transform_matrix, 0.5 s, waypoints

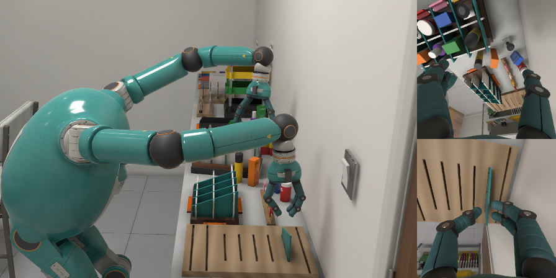R 642 -363 120, 8 1 -100, 99 15 8, 16, tips 0 -17 145, 12 16 147, -12 16 147. L 599 166 202, -8 -16 -98, 86 -51 1, 126, tips 0 75 145, 12 -74 147, -12 -74 146. Base. Camera 437 -1618 754, 0 94 -33, 100 1 2
right matrix: -0.154 0.985 0.077 0.642 0.988 0.153 0.012 -0.363 0.000 0.078 -0.997 0.120; gripper: 0.016; thumb: 0.000 -0.017 0.145; index: 0.012 0.016 0.147; middle: -0.012 0.016 0.147
left matrix: 0.498 0.863 -0.084 0.599 0.849 -0.505 -0.155 0.166 -0.176 0.006 -0.984 0.202; gripper: 0.126; thumb: 0.000 0.075 0.145; index: 0.012 -0.074 0.147; middle: -0.012 -0.074 0.146
base: 0.000 0.000 0.000

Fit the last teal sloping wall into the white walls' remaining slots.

right matrix: -0.013 0.996 0.084 0.654 1.000 0.013 -0.008 -0.390 -0.009 0.084 -0.996 0.082; index: 0.012 0.016 0.146
left index: 0.012 -0.074 0.146; middle: -0.012 -0.074 0.147
